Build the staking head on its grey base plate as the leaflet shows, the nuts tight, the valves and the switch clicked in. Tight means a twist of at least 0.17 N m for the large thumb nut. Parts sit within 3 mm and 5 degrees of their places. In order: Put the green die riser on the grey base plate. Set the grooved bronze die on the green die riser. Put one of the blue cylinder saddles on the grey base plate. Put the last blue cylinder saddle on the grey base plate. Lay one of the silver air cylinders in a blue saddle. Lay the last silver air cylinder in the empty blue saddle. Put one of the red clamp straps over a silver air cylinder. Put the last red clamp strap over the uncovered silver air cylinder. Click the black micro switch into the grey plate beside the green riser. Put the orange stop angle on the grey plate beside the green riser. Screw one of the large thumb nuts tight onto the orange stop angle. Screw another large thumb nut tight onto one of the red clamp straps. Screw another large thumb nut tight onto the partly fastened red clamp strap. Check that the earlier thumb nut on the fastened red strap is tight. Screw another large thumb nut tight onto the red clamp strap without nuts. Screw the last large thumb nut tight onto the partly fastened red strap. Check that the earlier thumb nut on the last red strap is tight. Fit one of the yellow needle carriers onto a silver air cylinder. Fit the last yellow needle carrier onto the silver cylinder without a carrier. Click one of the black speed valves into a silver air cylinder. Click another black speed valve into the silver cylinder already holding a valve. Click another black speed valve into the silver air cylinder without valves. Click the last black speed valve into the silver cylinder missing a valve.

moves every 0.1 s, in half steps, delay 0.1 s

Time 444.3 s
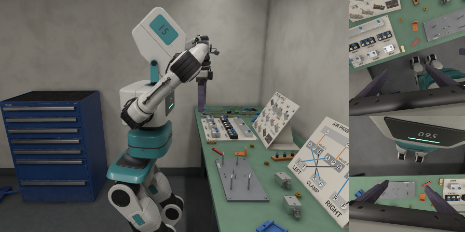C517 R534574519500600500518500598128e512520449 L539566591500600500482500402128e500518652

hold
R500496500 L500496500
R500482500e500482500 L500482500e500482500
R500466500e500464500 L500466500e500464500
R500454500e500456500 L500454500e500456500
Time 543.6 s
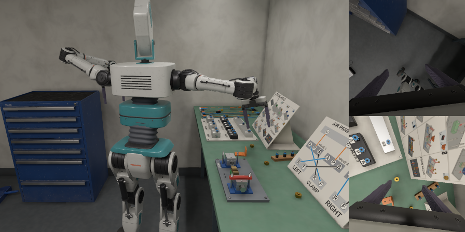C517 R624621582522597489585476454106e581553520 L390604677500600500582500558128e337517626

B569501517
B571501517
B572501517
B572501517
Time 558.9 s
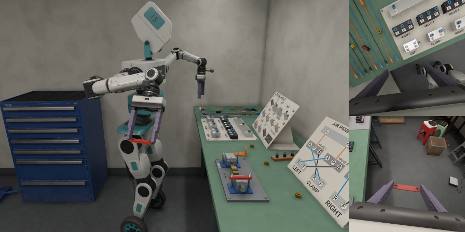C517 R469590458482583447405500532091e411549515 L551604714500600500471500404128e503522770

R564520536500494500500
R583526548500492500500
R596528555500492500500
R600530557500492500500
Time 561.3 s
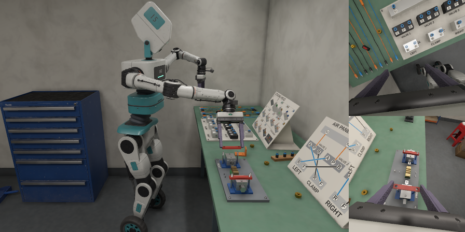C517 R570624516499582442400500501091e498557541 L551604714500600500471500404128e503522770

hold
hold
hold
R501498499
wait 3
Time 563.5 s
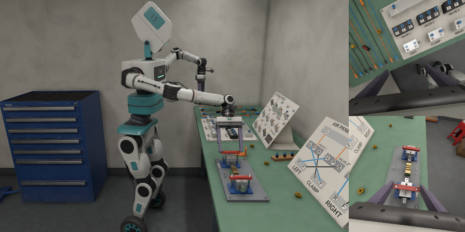C517 R570632517499582443400500501091e498560542 L551604714500600500471500404128e503522770

R501516501
R501508501
R500502500
hold
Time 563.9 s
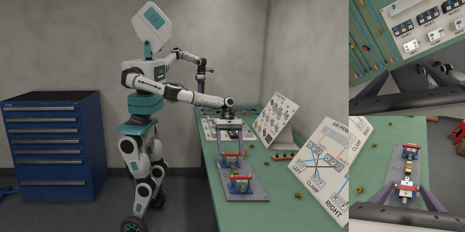C517 R570635517499582442400500501091e498562543 L551604714500600500471500404128e503522770

hold
R500502500500500500510
R500502500500500500509
hold
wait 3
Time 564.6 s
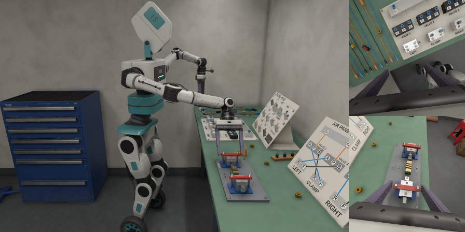C517 R570635517499582442400500501100e498562543 L551604714500600500471500404128e503522770

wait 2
R500482500 L497508517500492500460
R497462500501498501500 L495516538500482500460
R486446505503492506500 L500524555500474500460e466556531
R474440508505486511500 L508532567500468500460e463524521
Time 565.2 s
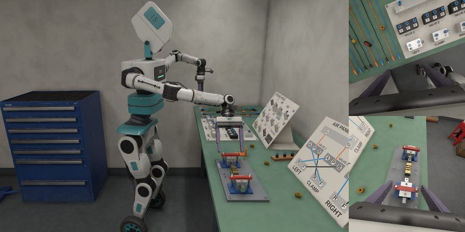C517 R569629517499582443400499500100e498560542 L551606719500600499480499402104e501527773

R454444510511474517500 L517536577501462501460e470504512
R424454519520454528500 L535542587503458500460e484506507
R400464525526440533500e415464424 L555548591501458499460
R392472528527434535500e407470430 L571548584501460499474
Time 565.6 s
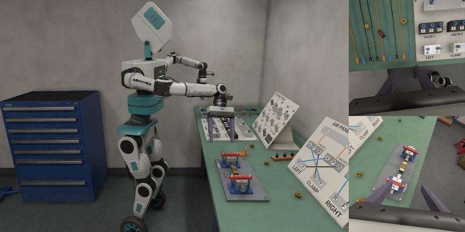C517 R556618521500588452405485472100e488552530 L557615737500600499509499400047e495532776

R397478528526436531500e410478445 L574546573503464500500
R411480525523442525500 L567542560503470500500e531662490
R420482523522448521500 L562540552501476499500
R417482523521446519500 L573536546501478499500
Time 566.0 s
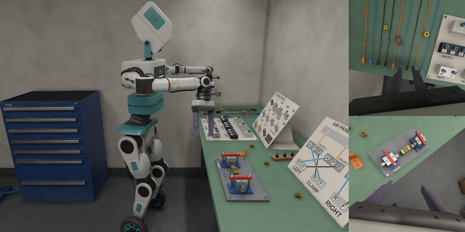C517 R535612526501595468433477429100e468547518 L572624752500600499534499406032e500556776

R403478525525436518500 L583544551503474500500
R397476528526430516500 L585548547503476500500
R400476528526430514500 L575546539501480499500
R411480525524438511500 L556540527503486497500
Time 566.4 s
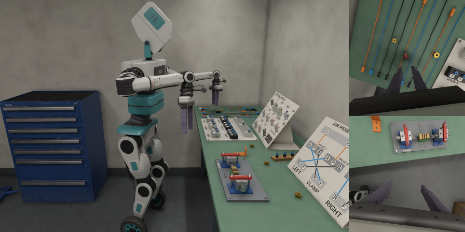C517 R514607532501599485477486404100e448546512 L589634762499600499550500413032e513573765

R427482522520450506500 L533532518503492497500
R446486515514462503500 L517520509
R466492510510476502500 L506510503
R481496506507488502500
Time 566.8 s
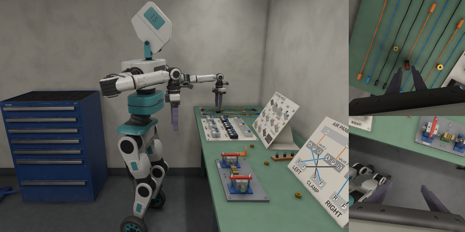C517 R500604536501600498513498401100e431547511 L596640765500600499554500416032e521575757

hold
hold
R500500500499500501500
hold
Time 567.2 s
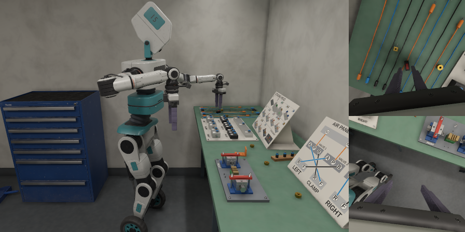C517 R498604537500600500516500401100e428547511 L596640765500600500554500416032e521575757

hold
hold
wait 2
L503512500
L503528500
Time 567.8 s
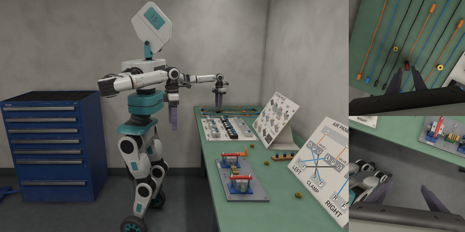C517 R498603537500600500516500401100e429547511 L596640765500600500554500416032e521575758

L503540500
L503544500
L501536499
L500524500
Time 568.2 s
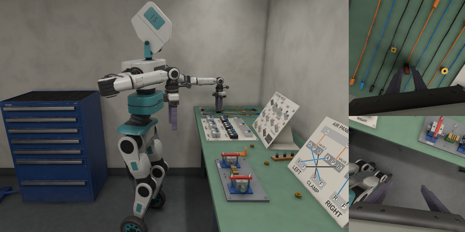C517 R498603537500600500516500401100e429547511 L596649765500600500554500416032e522578755

L499512501
hold
hold
L500498500500500500476
hold
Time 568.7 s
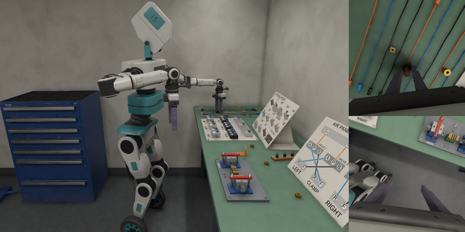C517 R498604537500600500516500401100e429547511 L596651765500600500554500416032e522579755

hold
hold
hold
hold
L500482497
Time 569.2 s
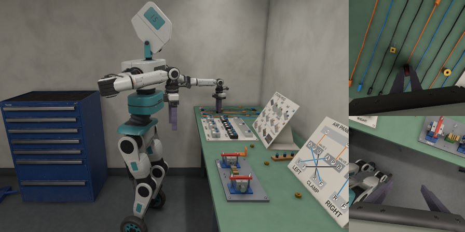C517 R498604537500600500516500401100e429547511 L596651765500600500554500416017e522579755

L500464492500504500500
L497448465500516500500
L492442433500528500500e491500508
L490446411500536500500e496504501
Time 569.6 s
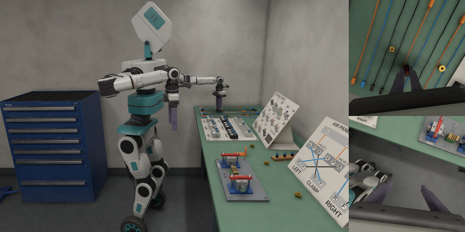C517 R498603537500600500516500401100e429547511 L596644762500600500550500413017e521577757

L489456403499540501500
L490466413499538501500
L491474429499530501500
L495482450499520501500e510492496
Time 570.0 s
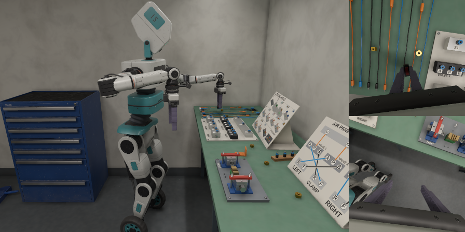C517 R498604536500600500516500401100e429547511 L594634742501600501523501403017e521577757

L497490467499514501500e507490499
Le503494500
L499498496
L500500500
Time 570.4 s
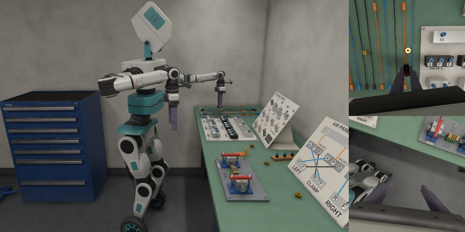C517 R498603537500600500516500401100e429547511 L593631734500600500512500401017e522576756

hold
hold
hold
B500500498
B500500490
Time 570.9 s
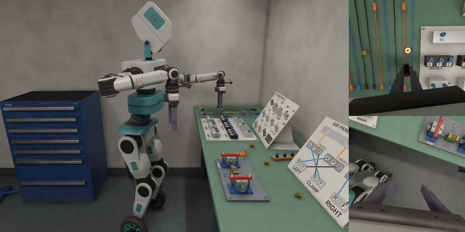C517 R498604537500600500516500401100e429547511 L593631734500600500512500401017e522576756

B500500479
R499500499 B500500468
L500500497 B500500458
R499500499 B500500449
